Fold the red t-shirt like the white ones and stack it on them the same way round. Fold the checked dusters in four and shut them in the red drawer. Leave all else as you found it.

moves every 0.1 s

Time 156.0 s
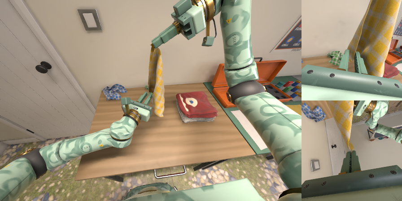C549 R504529331416553491510500401002e580559306 L500587332543504590590500457016e408594263 E492548

hold
hold
L499500499
hold
L500500500
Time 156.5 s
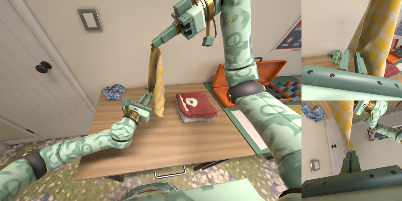C549 R504529331416553491510500401002e580559306 L500588332543504590590500457016e407594262 E492548

L501499502
L502499504
L503499504
L503500504
hold
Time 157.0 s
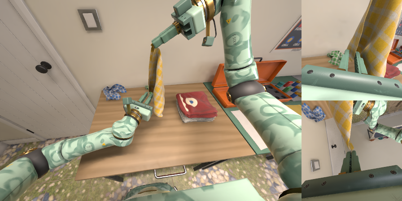C549 R504529331416553491510500401002e580559306 L501588334543504590590500457016e409594263 E492548

hold
L500499499500500500497
hold
hold
hold
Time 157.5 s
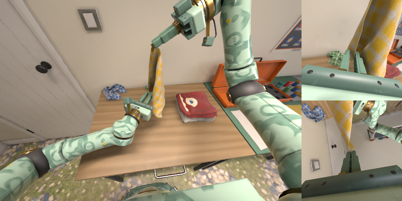C549 R504529331416553491510500401002e580559306 L501588334543504590590500457013e409594263 E492548

hold
L500500500500500500496
hold
hold
L500499499
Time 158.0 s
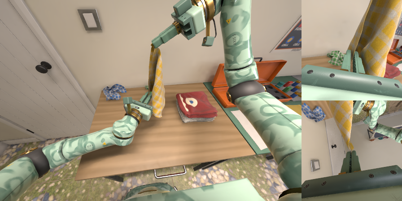C549 R504529331416553491510500401002e580559306 L501588335543504590590500457008e409594263 E492548

L500499499500500500497
hold
hold
hold
hold
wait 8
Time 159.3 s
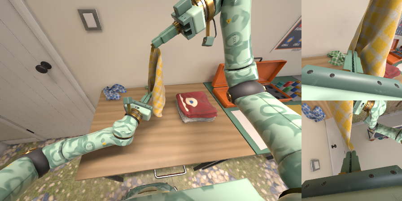C549 R504529331416553491510500401002e580559306 L501588334543504590590500457002e409594263 E492548

hold
hold
hold
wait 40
R503502499500502499500 L495499498499501501500
R507504499500504498500 L489497497496503502500
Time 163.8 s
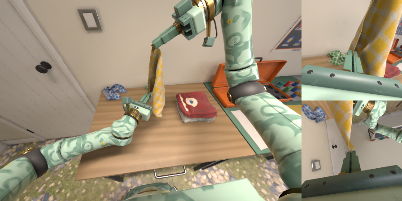C549 R505530331416554493508500400002e581559306 L500588334544505590590500456002e408593263 E492548

R512507498500506497500 L484495495494505503500
R514509498500507496500 L480494494492505505500
R514511498500508496500 L478493493491505506500
R513511498500509496500 L478492493491506505500
R511511497500509496500 L478492493491506505500
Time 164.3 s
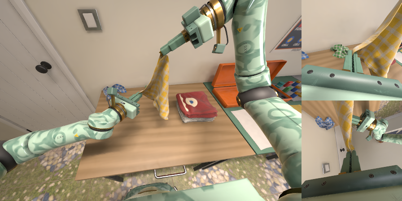C549 R512535330419559505494500400002e589561303 L489585331551522583585500447002e393580264 E492548

R508512497499508496500 L478492492490506505500
R505513496499508495500 L478491492490505506500
R502514495499508495500 L479490492491505507500
R501515495499507495500 L479489492491505507500
R501515496499507495500 L479488491491505507500
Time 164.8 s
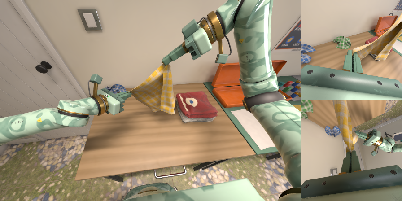C549 R514542328426566515480499402002e594563300 L478580327555541573580501440002e381561262 E492548

R500515496499507494500 L480487491491504507500
R499516495499507494500e501502499 L480487491491504507500
R499516495499507495500 L480487491491504507500
R498516495499507495500 L480486491491504507500e489467488
R498516495498507494500 L481486491491505507500e493469489
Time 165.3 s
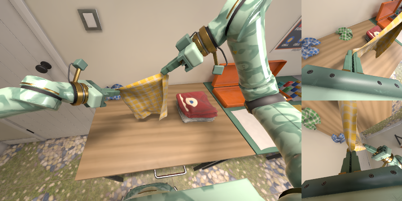C549 R513551326435573522467500405002e595564299 L467573323554558561575500434002e373543256 E492548

R498516495498506494500 L481486491491505508500
R497516495498506494500 L481487490490504509500
R496516495498506495500 L482487489490504510500
R494515494498506495500 L482486489490504510500
R494514494498505495500 L483486489490504509500
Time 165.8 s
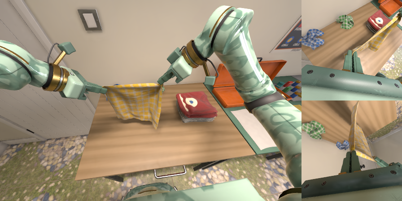C549 R510560323445580526457499410002e594563300 L457566318547575546570501428002e371532252 E492548

R495511495499504495500 L486488491491503508500
R497508497499503496500 L489491493494502506500
R500505499 L494495496497501504500
L496498499
hold
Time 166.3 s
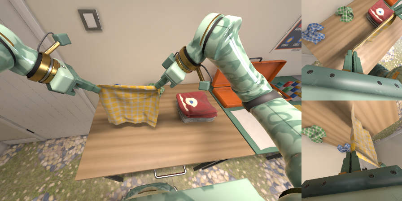C549 R508563322449582526454499411002e593563301 L454563315543581539567500426002e372528252 E492548

hold
hold
hold
hold
hold
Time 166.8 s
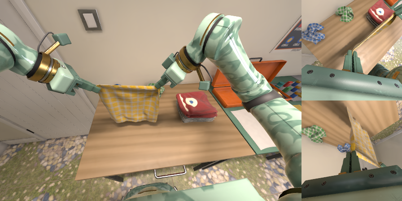C549 R508563322449582526454499411002e593563301 L454563315543581539567500426002e372528252 E492548

hold
R502500495500500497500 L499501495498500502500
R503502489499498495500 L501503490497501504500
R504505483497497493500 L503506483496502506500
R504508479496496491500 L505508479494502507500
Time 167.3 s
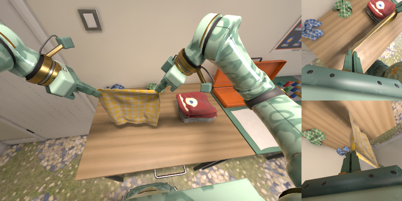C549 R509565317453586522457500410002e593560301 L455565310539586534565500424002e373527253 E492548

R504509476496495490500 L505510477493503508500
R504510476496495490500 L505511477493504508500e507490507
R504511476497495491500 L505513477495504507500
R504512477498495493500 L504513477496504506500
R503513478498496494500e497501502 L503514478496504505500
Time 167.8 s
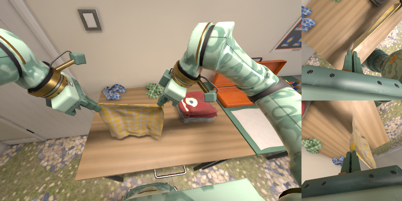C549 R510571305465592515464501407002e593554303 L458571298530592523559500419002e375523255 E492548

R503515479497496495500 L503515480496504505500
R503518484497496495500 L502518485497504505500
R503520490498496495500 L501520490497503504500
R501522498 L500522497498502502500
R500522504 L499523504
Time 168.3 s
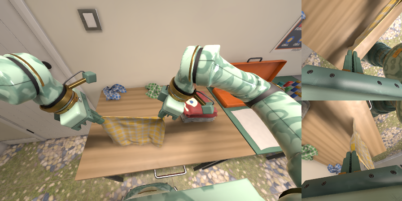C549 R511581300471595509470500405002e591559303 L458581293526595517555500416002e376526258 E492548

R499522508 L498522509
R499521510 L498521511
R499521512 L497521512
R498520514501500501500 L497520514e501509504
R498518515 L497518515501500499500
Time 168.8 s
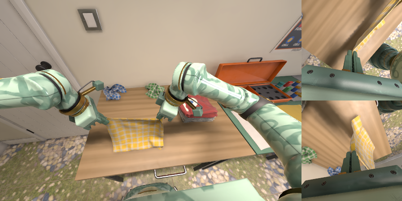C549 R510592306470595509470500405002e592570298 L457592299526595517555500416002e377532261 E492548

R498517516501500501500e497522490 L497517516
R498517517501500501500 L496517517501499499500
R498517518501500501500 L496517518502499499500
R498516518501500502500 L497516518502500499500
R498516518 L497516518501500499500
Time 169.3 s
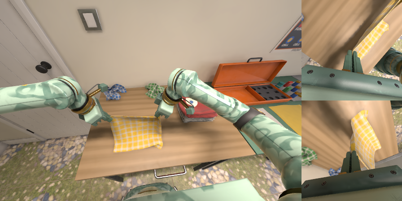C549 R509601315468594510470500405002e590580294 L456602308528594518555500416002e378538263 E492548

R498516518501500501500 L496516519501500499500
R498516519501501501500 L496515519502500499500
R498515519501500502500 L496515519502500499500
R498515520 L496514519
R498515520501500501500 L496515520501499499500
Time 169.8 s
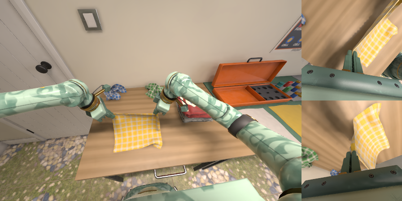C549 R508610325466593510470500404002e587586290 L455610317530594519554500416002e380544265 E492548

R498515520501501501500 L496515520501499498500
R498515519 L496515519
R499514518e490509496 L496514518
R499512515501500500500 L497511515
R500509512 L498508511
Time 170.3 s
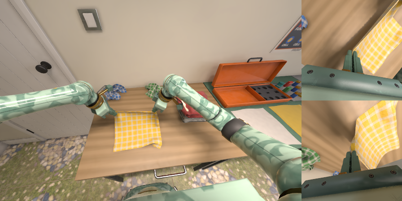C549 R507617333465593511470500405002e582591288 L453618326531593519555499416002e383549268 E492548

L498504507
R501501502
hold
hold
R501495499 L499495498
R501490497 L500490496
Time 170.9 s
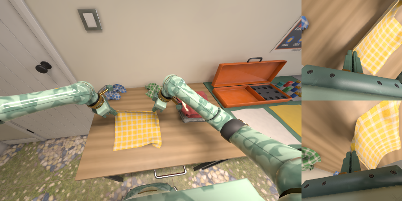C549 R507618334465593511470500405002e581591288 L453618327531593520555499416002e383550269 E492548

R502485493500501499500 L501484493501499501500
R502482491 L502481491
R502481489500501499500 L502480489500499501500
R501481489499501499500 L502480488499499501500
R501481488499501499500 L502481488499499501500e496484497
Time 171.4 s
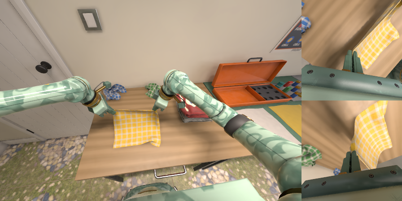C549 R507609330466593512468500405002e584586291 L454609322530593521556500417002e381545267 E492548

R501481487500501499500 L502481488e497485497
R502482487500501499500 L503481487500499501500
R502482487499501499500 L503482486
R502483486499501499500 L503483486499499501500
R501483486499501499500 L503483486
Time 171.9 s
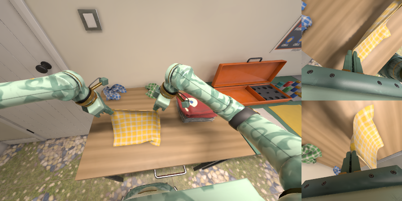C549 R508600323467594512466500406002e587580295 L455600316528594521558501418002e379538265 E492548

R502483485499501498500 L503483485499499501500
R502483484499500498500e501486508 L503484484499499501500
R502485483499500498500 L503484484498500502500
R502486483499500497500 L503485483498500502500
R503485483499500497500 L503486482498500502500
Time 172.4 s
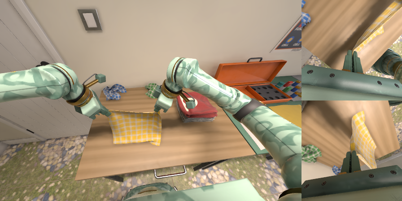C549 R508592315471595512465501406002e588572299 L457591308525595519558501419002e379532264 E492548

R503485482499500497500 L503486482498500502500
R503486482499500498500 L503486482498500502500
R503487482499500498500 L503487482498500502500
R503487482498499497500 L503487482498500502500
R503486482498499497500 L503486482498500503500
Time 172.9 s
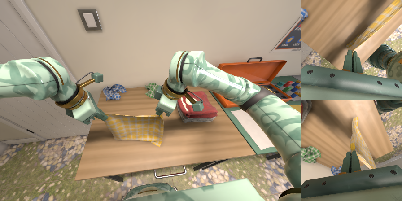C549 R510584305475596510465501406002e589561303 L458584298522596516559500419002e379527262 E492548

R503486482499500497500 L502486482
R503486483499500497500 L503486482499500502500
R502485483499500497500 L503486482498500502500
R502485484499500498500 L503486483498501502500
R502488486499500498500 L502488486498501502500
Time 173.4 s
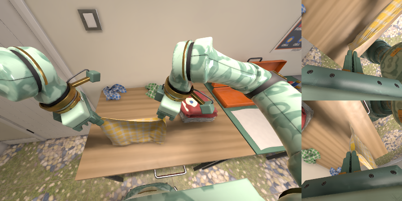C549 R511577297479597508465501406002e588550306 L459577289518597514558501419002e380520261 E492548

R502491490 L502491490
R501495495 L501495495499500501500
L500498498
hold
hold
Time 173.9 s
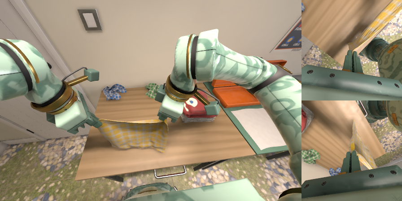C549 R511575294480598508465500406002e587546307 L460575287517598512558501419002e380517261 E492548

hold
hold
hold
hold
hold
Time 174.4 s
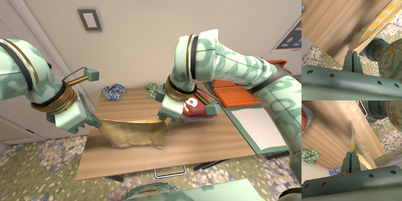C549 R511575294480598508465500406002e587546307 L460575287517598512558501419002e380517261 E492548

hold
hold
hold
hold
hold
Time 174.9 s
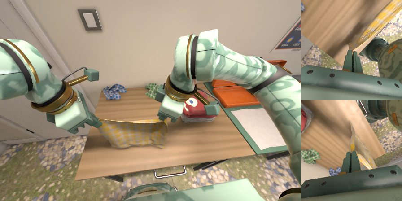C549 R511575294480598508465500406002e587546307 L460575287517598512558500419002e380517261 E492548

hold
hold
hold
R500504503500501500500 L499504503501499500500
R500508507500501501500 L498508508501498499500e498505500
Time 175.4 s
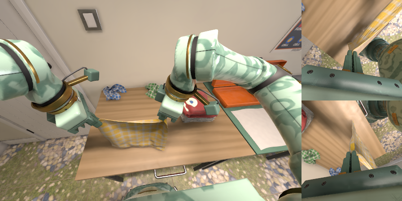C549 R511575295480598508465500406002e587547307 L459575287517598513559501419002e380518261 E492548

R499512514500502502500e502521496 L497512514501497498500e497509500
R498513519501503503500 L497513520501497497500e496512501
R496512522501502503500 L496512523502498497500
R496510524502501502500 L496510524
R496508525502500502500 L496509525502500498500
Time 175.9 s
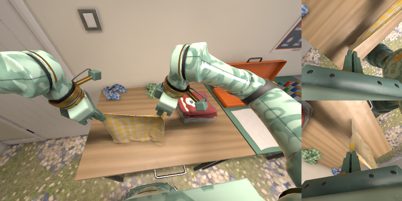C549 R510581304477597509462500408002e588558304 L458582297520597516562500421002e379523262 E492548

R496508525502500503500 L496508526502500498500
R496508525 L496507525502500498500
R496509525501500502500 L496508525502500498500
R496509525501500502500 L496509524502500498500
R497511524502501503500 L496510524502499498500
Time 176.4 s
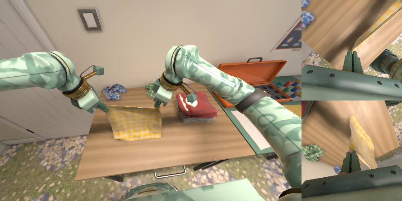C549 R508586318473596510462499407002e587566302 L456586311524595518561500421002e380529265 E492548

R497513523e494521493 L497513523502499498500
R497516521501502502500 L497516521502498499500
R497518519501502502500 L497518519502498499500
R497518518502502502500 L497518518502498499500
R497519517502502502500 L497519518502498498500
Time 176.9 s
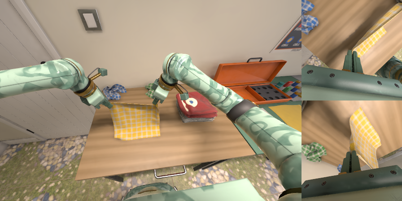C549 R507595329470594513460500409002e584576299 L455595322526594521563500423002e382536268 E492548

R497520517501502502500 L497520517502498498500
R497521516501502502500 L497521515502498499500
R498521515501502502500 L498521515501498499500
R498521514502502502500 L498522514501498499500e505510505
R497522514 L498522514502498499500
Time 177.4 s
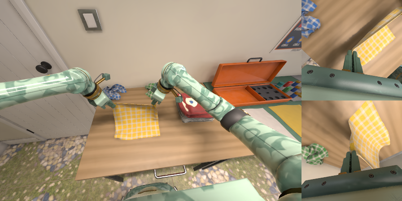C549 R506607337467593515457499410002e580584294 L453606331527593524566500425002e384543271 E492548

R497522514501502501500e490515492 L498522513
R497521513 L498521512501498499500
R498518510501502500500 L498518510
R499512507 L499513507
R500506503 L499506503
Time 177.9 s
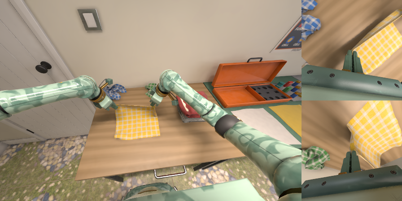C549 R505617343467593517454500411002e576589291 L452617336528593525568500426002e387549273 E492548

L500502500
hold
hold
hold
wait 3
R500498496 L501498496
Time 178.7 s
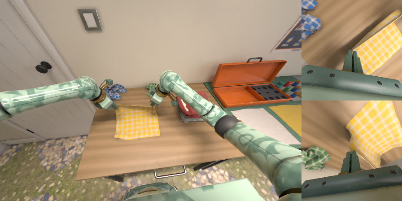C549 R505617344467593517454500411002e576590291 L452617336528593526568500426002e387549273 E492548

R501497492 L502497492
R502496486500501501500 L502496486
R502496482 L503496483500499501500
R502497480 L503497481
R502499480 L503499480
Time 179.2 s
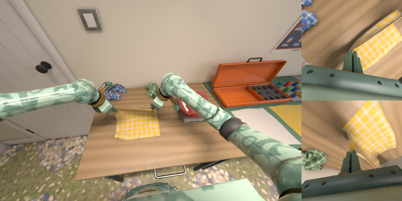C549 R506616336467593518453500411002e580591289 L454616329527593526568501427002e384548270 E492548

R502501481500501501500 L503501480500499499500
R502502481500502502500 L503503481500498499500
R503505481500502502500e507509488 L503505481501498499500
R503506482500502501500e506510487 L503506481501498499500
R503507482500502501500 L503507482501498499500
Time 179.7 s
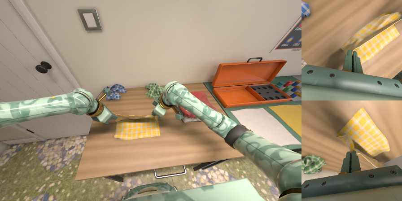C549 R507618326465592519451499413002e584594284 L455618319528592528571501429002e381549266 E492548

R502507483501502501500 L503507483501498499500
R502509483501503501500 L503509483501498499500
R502510484501503501500 L502510484501497499500
R502512485500503501500 L502512485501497499500
R502513486500503501500 L502513486501497499500
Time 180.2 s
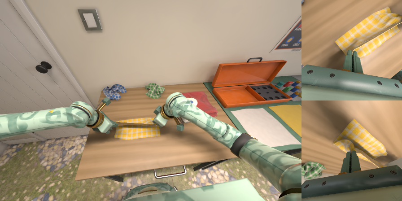C549 R508623318464591522447500416002e588598277 L456623311528591531574501433002e379553262 E492548

R502513486501503502500 L502514487501497499500
R502514487501503502500 L502514488501497498500
R502515488501504502500 L502514489501497498500
R501515490501504501500e503510481 L501516490502497499500
R501516491501503501500 L501517490502497499500
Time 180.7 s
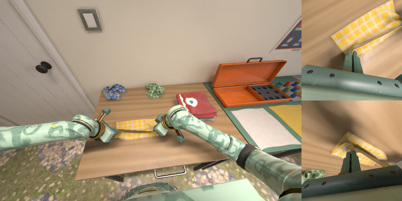C549 R509631312463589526441499419002e591603268 L457631305528589535578500437002e378559259 E492548

R501516491501503502500 L501516491502497499500
R501514493 L501513493501497499500
R501510496501502501500 L501509496501498499500
R500505498 L500505498
L500502499
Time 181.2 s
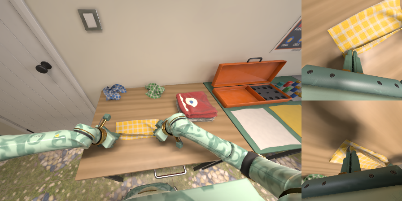C549 R509637310462588528439500421002e592605262 L457637303528588537580500440002e378564256 E492548

hold
hold
R500499500 L500499500
R500495502500499500500 L500495502500501501500
R500491505499498499500 L499491504499502501500
R500486508499497498500 L499486508498503502500
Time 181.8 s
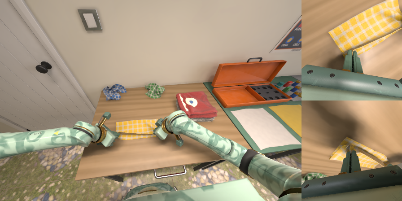C549 R509634311463589527441499420002e592604264 L457634304528589536579500438002e378563257 E492548

R500483511498496497500 L498482511498503502500
R499481513498496497500 L498481512497504502500
R499481514498496497500e491492521 L498481513497504502500
R499482514499496497500 L498482515498504502500e503482511
R498483515499496497500 L498482515498504502500
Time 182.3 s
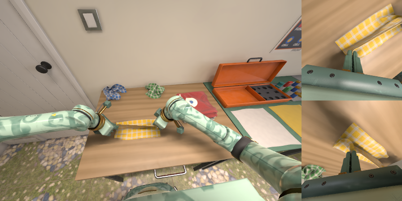C549 R508625318465591522447500415002e588600274 L456625311527591530574500433002e379555262 E492548

R498483515499496498500 L498482516498503501500
R498484516499497498500 L498483516499503501500
R498484517499497499500 L497485517499503501500
R497486518500497499500 L497486518499503501500
R497490520500497499500 L497490519499503501500
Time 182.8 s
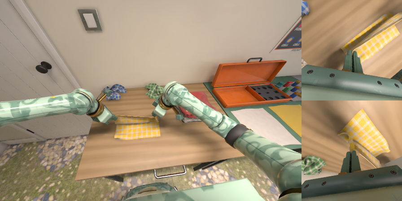C549 R507617327467592518452500412002e585594284 L455617320527593527570500429002e381548266 E492548

R497494522500498499500 L497493521
R497496523500498500500 L497496521500502500500
R497497522e488498508 L497497520
R498498518 L497498516
R498499513 L498499511
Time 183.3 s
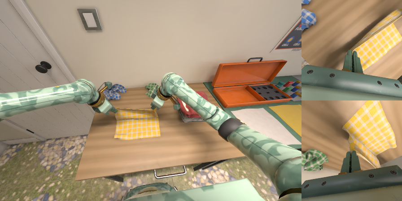C549 R506616338466593517454500411002e579591289 L454616330527593525568500427002e384547270 E492548

R499499507 L499499506
hold
hold
hold
hold
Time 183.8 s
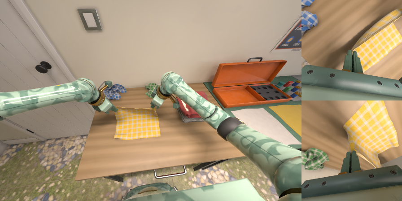C549 R505616339466593517454500411002e578591290 L453616331527593526568500427002e385547271 E492548

R501501497 L501501497
R501503494 L501503493
R501505490500501501500 L501505489501499500500
R502506487501502501500 L502507486501498499500
R503508486501502501500 L503508485501498499500
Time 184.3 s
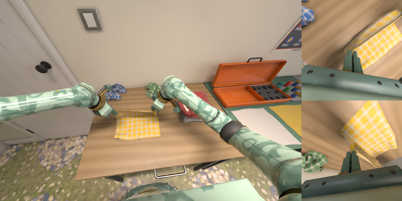C549 R506618335466592519452500412002e580593287 L454618326528592527570500428002e383549269 E492548

R502509486500502501500 L502508485501498499500
R502510486500502501500 L502509486501498499500
R502509486501502501500 L502510486501498498500
R502510487 L502510487
R502510487500501501500 L501510487501499499500
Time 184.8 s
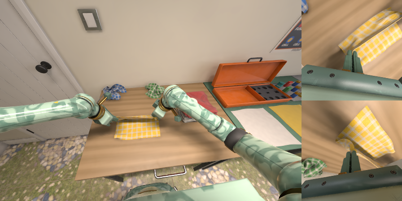C549 R507623328465591521450500414002e584597281 L455623319529591530572500430002e381552265 E492548

R502511487500502502500 L502511487501499499500
R502511487501502502500e505510483 L502511487501498499500
R502511487501502501500 L502512487501498499500
R502511488501502501500 L501511488502498499500
R502511488501502501500 L501511488502498499500
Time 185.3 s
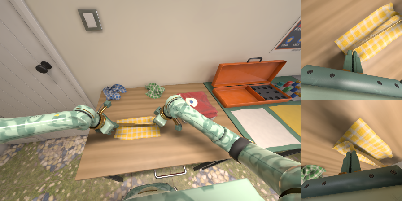C549 R508630322463590523446500416002e587601274 L456630313529590533574500433002e379557262 E492548

R501511488501503502500 L502511488501497499500
R502511487501504502500 L502511488501496499500
R502511488501504501500 L502511488502496499500
R502509490501503501500 L501509490
R501506493 L500506493501498499500
